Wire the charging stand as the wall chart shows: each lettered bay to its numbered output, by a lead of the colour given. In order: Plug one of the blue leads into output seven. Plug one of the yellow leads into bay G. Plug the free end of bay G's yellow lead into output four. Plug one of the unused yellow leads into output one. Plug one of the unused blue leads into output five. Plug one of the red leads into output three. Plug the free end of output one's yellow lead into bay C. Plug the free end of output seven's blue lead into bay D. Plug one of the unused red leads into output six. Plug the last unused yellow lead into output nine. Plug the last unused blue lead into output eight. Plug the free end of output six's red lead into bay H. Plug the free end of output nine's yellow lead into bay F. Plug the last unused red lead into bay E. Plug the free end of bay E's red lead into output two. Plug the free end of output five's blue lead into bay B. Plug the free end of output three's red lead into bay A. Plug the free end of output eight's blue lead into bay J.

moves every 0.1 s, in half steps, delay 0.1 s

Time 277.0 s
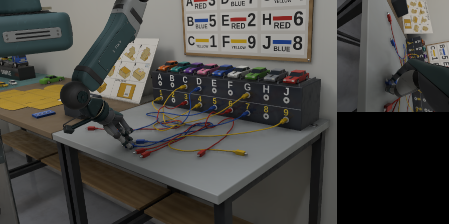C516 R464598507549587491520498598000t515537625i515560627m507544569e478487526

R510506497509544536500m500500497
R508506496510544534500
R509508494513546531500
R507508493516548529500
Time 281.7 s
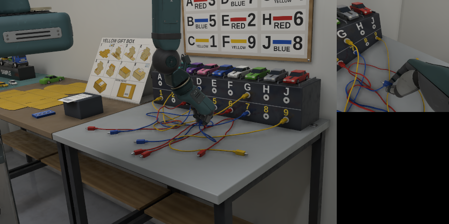C516 R522587518497580560577541450000t514537625i516558626m507545563e494447497

R599508516498518523500
R600510514497518522500
R599508516497518522500
R597510519497518522500t502528488
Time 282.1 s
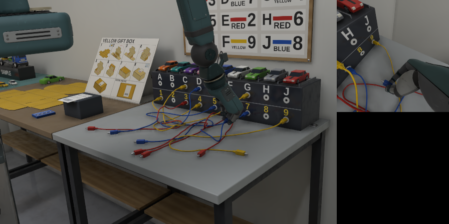C516 R542588523491580560562551440000t516537625i516558626m507545563e496451495

R593512524495518521500
R581514527496512517500
R565512529498508510500
R545512529499502504500
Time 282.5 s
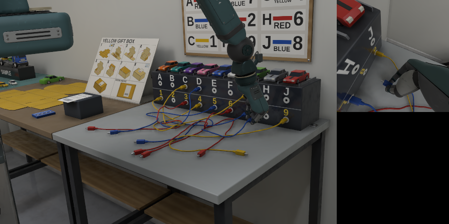C516 R559591527487580559547557433000t515537625i516558626m507545563e499465495

R530510526
R516508516
hold
Rt502525489i505475489
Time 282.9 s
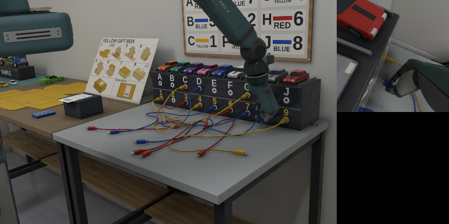C516 R567593533485580558544558432000t515537625i516558626m507545563e499475496

Rt500517494i503482494m500500499
R500498500501498498500t500514495i503486495
R500498503502494494500t500515495
R499498504504490488500
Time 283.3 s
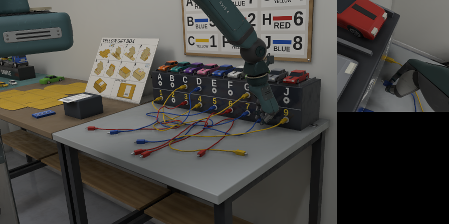C516 R567593533485580558545558432000t515537625i516559627m507545562e499475496

R499500504504488483500
R501500506504490483500
R504500505502494490500
R505498506
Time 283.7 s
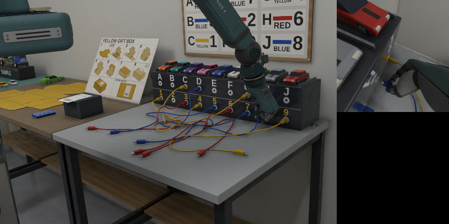C516 R568593534489580559555555437000t514537625i517559627m507545562e498472497

R507500507
R509500509
R509500509500508507500
R507498507498514513500
